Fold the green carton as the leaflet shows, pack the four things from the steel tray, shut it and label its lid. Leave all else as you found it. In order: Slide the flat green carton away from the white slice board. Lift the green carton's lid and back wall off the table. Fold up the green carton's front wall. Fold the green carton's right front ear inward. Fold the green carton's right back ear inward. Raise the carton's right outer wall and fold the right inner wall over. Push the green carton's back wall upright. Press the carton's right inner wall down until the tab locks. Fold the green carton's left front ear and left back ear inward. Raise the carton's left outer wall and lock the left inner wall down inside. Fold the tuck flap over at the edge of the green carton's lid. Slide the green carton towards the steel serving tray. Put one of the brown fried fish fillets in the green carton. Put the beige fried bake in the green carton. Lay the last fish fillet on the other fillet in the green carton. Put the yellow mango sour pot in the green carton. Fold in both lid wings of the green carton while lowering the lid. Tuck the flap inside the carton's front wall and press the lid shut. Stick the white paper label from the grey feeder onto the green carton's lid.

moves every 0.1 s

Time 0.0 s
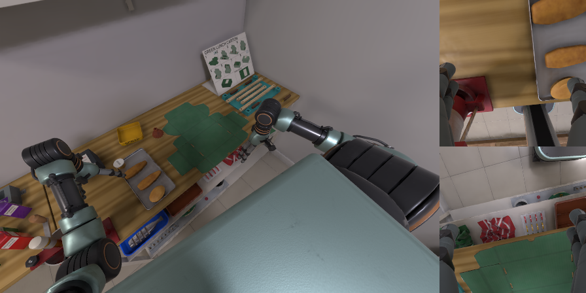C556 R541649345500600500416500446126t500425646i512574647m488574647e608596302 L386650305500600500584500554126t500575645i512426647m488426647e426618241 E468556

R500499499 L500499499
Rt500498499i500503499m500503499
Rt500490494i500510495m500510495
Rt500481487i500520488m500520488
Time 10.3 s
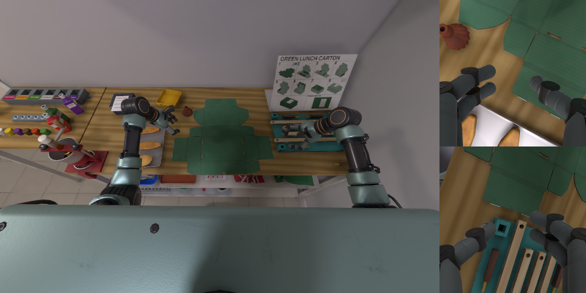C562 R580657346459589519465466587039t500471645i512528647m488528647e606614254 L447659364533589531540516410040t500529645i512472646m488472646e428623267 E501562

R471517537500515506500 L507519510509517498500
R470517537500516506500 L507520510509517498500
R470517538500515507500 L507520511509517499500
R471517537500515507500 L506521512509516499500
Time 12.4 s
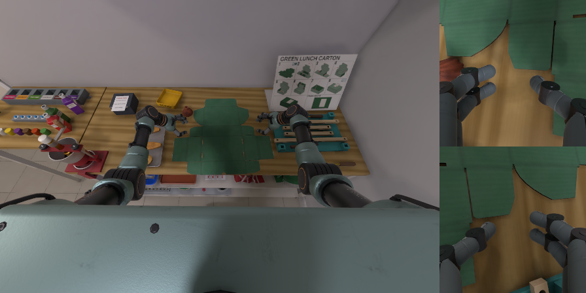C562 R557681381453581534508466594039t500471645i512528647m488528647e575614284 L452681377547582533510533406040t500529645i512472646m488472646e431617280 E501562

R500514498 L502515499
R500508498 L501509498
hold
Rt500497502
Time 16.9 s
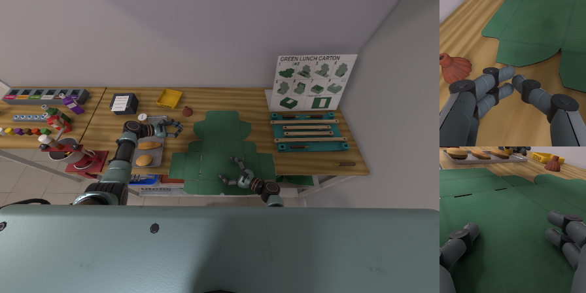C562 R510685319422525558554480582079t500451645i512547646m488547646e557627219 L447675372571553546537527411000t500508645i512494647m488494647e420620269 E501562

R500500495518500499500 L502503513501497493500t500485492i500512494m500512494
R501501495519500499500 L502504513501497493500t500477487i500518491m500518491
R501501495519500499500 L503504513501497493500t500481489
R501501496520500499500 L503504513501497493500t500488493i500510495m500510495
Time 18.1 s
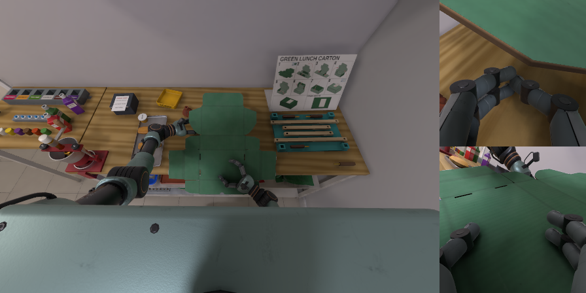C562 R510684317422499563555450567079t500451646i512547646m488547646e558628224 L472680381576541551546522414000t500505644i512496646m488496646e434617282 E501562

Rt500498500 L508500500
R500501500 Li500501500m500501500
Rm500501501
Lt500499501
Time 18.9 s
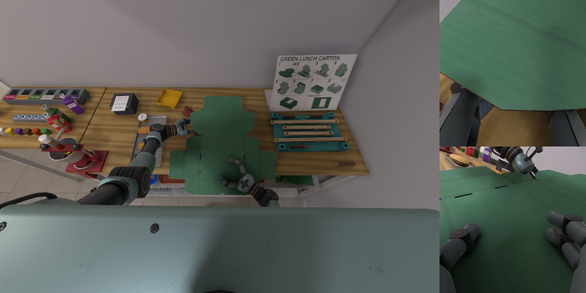C562 R510684318422508562554460574079t500452645i512547646m488548647e558627222 L472679381576540551546523414000t500505645i512496646m488496646e435617282 E501562

R501504504482500499500 L500497499501501501500i500502499m500502499
R501503503485501498500 L501497499501502501500t500499499i500502499m500502499
R501504502487501498500t500498500 L501498499501502500500
R501504501489500499500 L501497500502502501500t500491496i500508497m500507497
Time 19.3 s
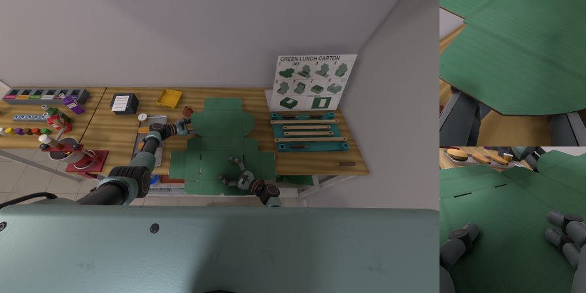C562 R510685319422521559554475580080t500451645i512547646m488547646e557627220 L473679380577540550543525413000t500505644i512496646m488496646e435617282 E501562

R501505501489500499500 L501495500502502501500t500482490i500514493m500514493
R501507501488500499500m500501501 L502490497505506503500t500477486i500518490m500519490
R501509500488500500500 L502484495508512504500t500481488i500516491m500516491
R501509499492500500500 L502481495510514505500t500483490i500514493m500514493
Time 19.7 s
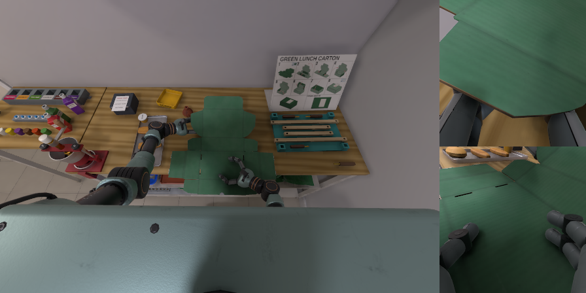C562 R510686320422529556554486583080t500450645i512547646m488548646e557627220 L474675379581539545532535412000t500501643i512499645m488499645e434617282 E501562

L502479495511515505500
Rt500500501 L503481494510515505500t500483490i500514492m500514492
Rm500501501 L503481492510515505500t500489494i500509495m500509495
L503481491511515504500t500494497i500505498m500505498
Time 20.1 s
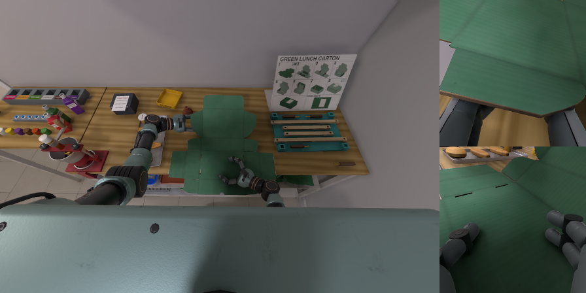C562 R510686320422529556554486583080t500451646i512547646m488548647e557627220 L475667376586539534511551415000t500502643i512498645m488498645e433617282 E501562

R501508498497500499500 L503482489511515504500t500499499i500501499m500501499
L504482488511515504500t500503501i500498501m500498501
L504483487511514504500t500498499i500501499m500502499
L504483486512514503500t500487493i500510495m500510495
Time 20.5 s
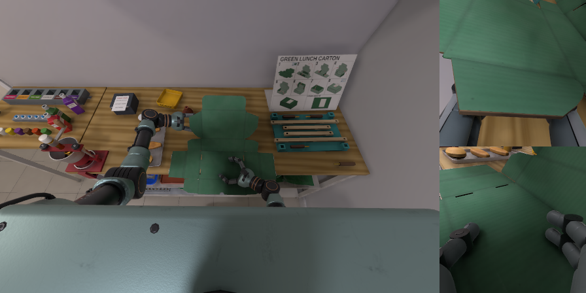C562 R510686320422529556555487583080t500451646i512547646m488548647e557627220 L477660370589539522490565425000t500504644i512498646m488497646e432617281 E501562

L505484485512513503500t500478486i500517490m500517490
L505485484513513503500m500517490
L505487483513512503500i500516491
Rt500500499 L506488483513513502500t500481488m500516491
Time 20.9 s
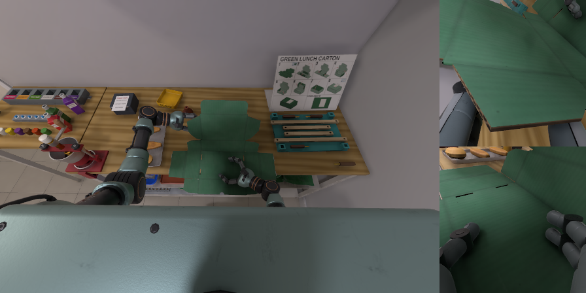C562 R510686320422529556555488583079t500451646i512547646m488548647e557627220 L478654363591539513475578442000t500501642i512500644m488499645e432619278 E501562

L506491484513512502500
L506492485514512502500
L506493483514512501500
L506493480513513501500
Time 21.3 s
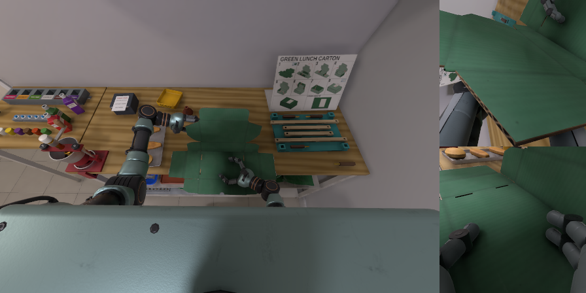C562 R510686320422529556555488583080t500451645i512547646m488548647e557627220 L480651356592540504464587465000t500501642i512500644m488499645e432620275 E501562

L505494477513512502500
L503497471514511503500
L502499464514511504500
L502503456513510505500
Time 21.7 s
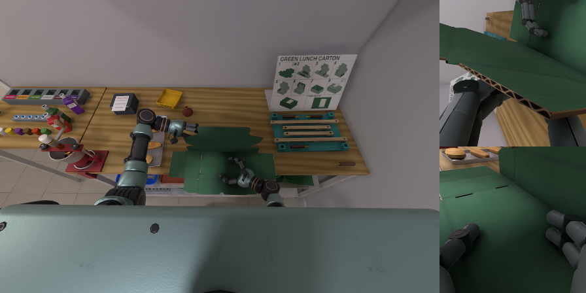C562 R510686320422529556555489583080t500451645i512547646m488548647e557627220 L481650343589545498455589490000t500501642i512500644m488499645e432624267 E501562

Rt500499501m500499500 L502508450511508506500
L502516447508505508500
L501519452504502508500t500483490i500513493m500514492
L501513471502500505500t500489494i500508496m500509496
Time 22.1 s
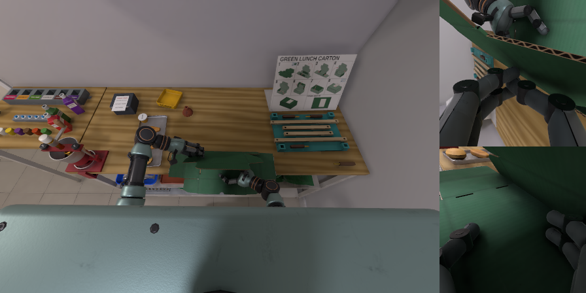C562 R510686321422529555555489583079t500451646i512547646m488548647e557627221 L482657323584554498446584501000t500501642i512500645m488499645e432628247 E501562

L500506489t500496497i500503498m500504498
L500501500t500502501i500499501m500499501
Lt500503501i500498501m500498501
Rm500498500 Li500498501
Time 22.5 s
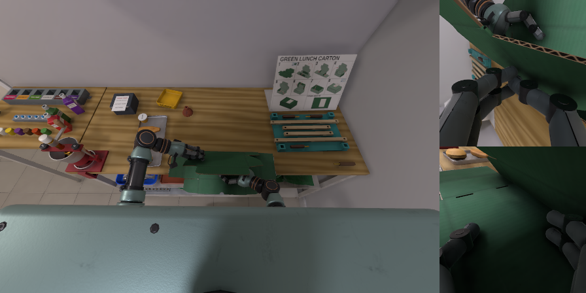C562 R510686320422529555555490583079t500451646i512547646m488548647e557627221 L482657322584555498445584502000t500504643i512497646m488497646e432629244 E501562

Lt500502500m500499500
L500495510499500498500m500499500
L500486529497500495500
L499482545495499493500
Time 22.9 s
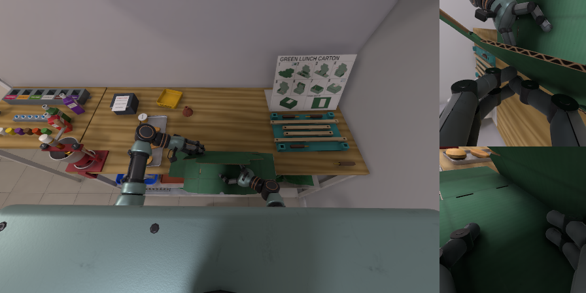C562 R510686321422529555555489583079t500452646i512547646m488548647e557627221 L482654330586550497449586499000t500504643i512497646m488497646e431628250 E501562

Rt500498500 L497484552493496492500
L496491548490493494500
Rm500498500 L494496542488491495500
L494500533487489496500
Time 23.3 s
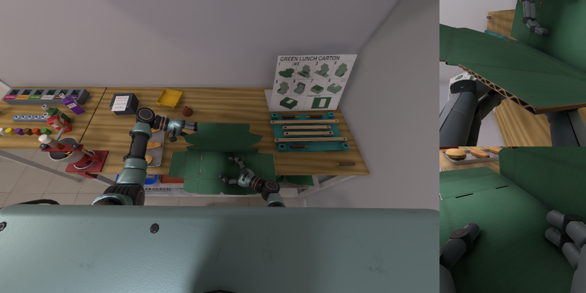C562 R510686320422529555555490583080t500451646i512547646m488548647e557627221 L479650349591542499459589481000t500504643i512495646m488497646e431623269 E501562

L493503526487488498500
L492504522487488499500
L491504519487488499500m500498500
L489505518486488498500
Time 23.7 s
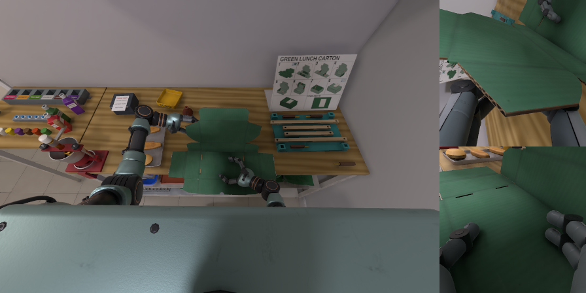C562 R510686320422529555555490583080t500451646i512547646m488548647e557627221 L476652358591540506466584457000t500504643i512496646m488497646e429620275 E501562

L486506517486488498500i500501500
L480508515487488499500m500499501
L473509514487488499500m500499501
Rm500499500 L465507512489490498500
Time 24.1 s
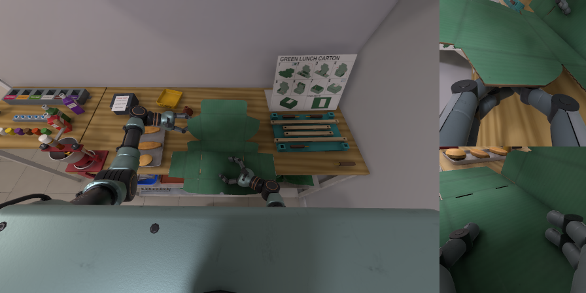C562 R510686320422529555555490583080t500451646i512547646m488548647e557627221 L466656365591539514478574437000t500505643i512496646m488496646e425617279 E501562

L456505509493493499500i500501499
R500503497501499496500 L460505494496495500500t500503501i500499500m500498501
R500496498500497495500 L477507472498495501500t500513502i500488501m500487501
R500490499500495495500 L493510455499495501500t500523502i500481501m500483501
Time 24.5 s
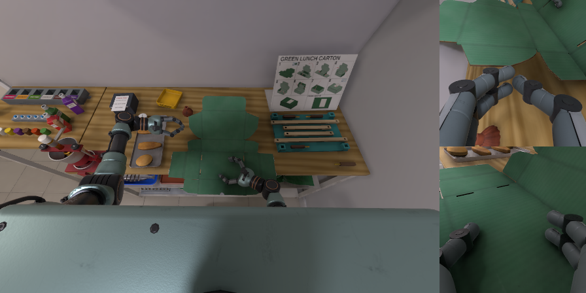C562 R510685319422532553552489584080t500451646i512547646m488547647e557627219 L453659358589540519483570431004t500512645i512491647m488490647e417616274 E501562

R501488502499491493500t500499499 L499510445500494502500t500525501i500476500m500475500
R502490505499487491500t500501499m500501500 L502509442500494502500t500517500i500482500m500482500
R502494508498485490500t500501500 L509509444500494501500t500508500
R502497509497484489500 L517510447499494501500
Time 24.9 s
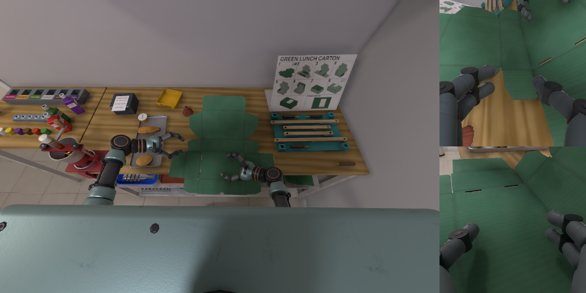C562 R510682322418543537534485593079t500451645i512547646m488547647e559628225 L455663336586543527488570429044t500532645i512471647m488470647e410622246 E501562

R501498508497485489500 L525510452499494501500
R501497507497485490500 L530509453499494501500
R501497506497485490500 L533509453500494501500t500499500m500501500
R501498506497485490500 L532509453500494501500m500501499
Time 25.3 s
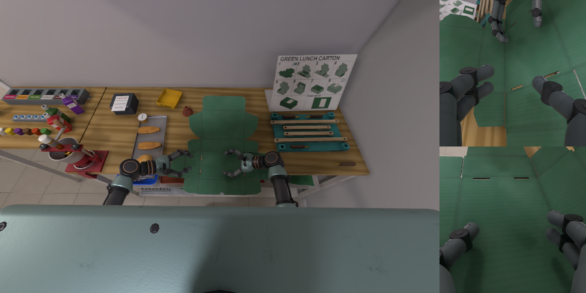C562 R510682325420557517511486598079t500451646i512547646m488548647e558629236 L468667317582545534493569428045t500532645i512470647m488469647e415622222 E501562

R500499507497485490500 L532509453499494502500
R500501507497486491500 L532509453499494502500
R500507504498490493500 L532509454499494501500
R501512501499494496500 L533512454499494501500
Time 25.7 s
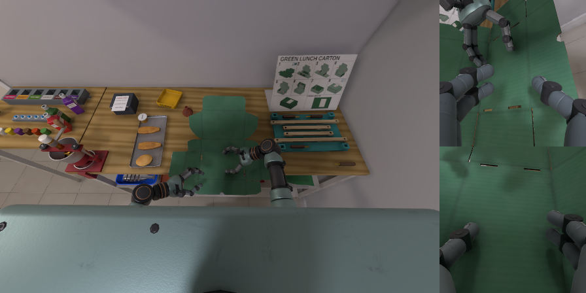C562 R510684327425566501492489599079t500451646i512547646m488548647e556629248 L481672298578547541498567426044t500531645i512470647m488470646e430618201 E501562

R501514498 L533518459499495501500
R501511497500500499500 L533527469500496501500
R501511496 L530539484
R501511497 L524541496
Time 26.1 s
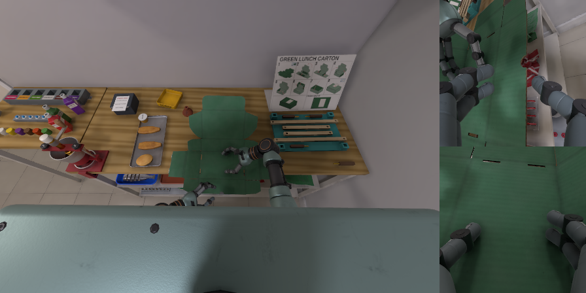C562 R510685328425566499491491599077t500453645i512547646m488548647e555629251 L494685288575548545501568426044t500531645i512470647m488470646e450614194 E501562

L513525503499500500500
L503508502
Rt500498500
Rt500498501
